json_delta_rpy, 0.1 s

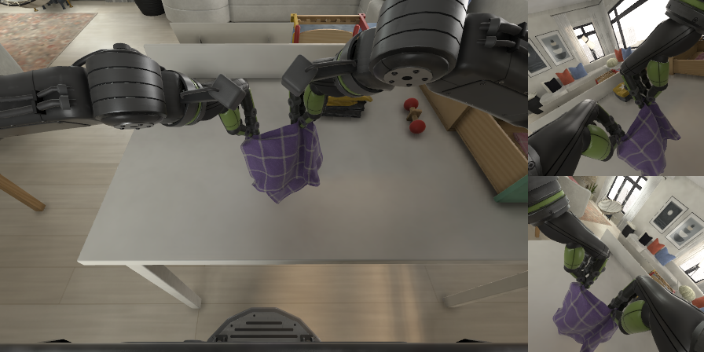R 421 -63 1088, 7 6 -100, 91 41 9, 0, tips 12 45 122, 22 53 127, 4 57 123, -13 50 122, -28 51 109. L 420 23 1066, 7 -36 -93, -93 31 -19, 0, tips 12 -46 120, 22 -48 125, 6 -54 125, -12 -47 121, -28 -49 110. Base. Head 0 54. Camera 96 0 1377, 59 0 -81, 0 -100 0

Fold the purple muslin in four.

{"right": {"position": {"x": 6.5, "y": 1.5, "z": 4.2}, "rotation": {"roll": -0.5, "pitch": -0.7, "yaw": 0.0}}, "left": {"position": {"x": 6.3, "y": 0.3, "z": 0.8}, "rotation": {"roll": -2.1, "pitch": -0.8, "yaw": 0.1}}}
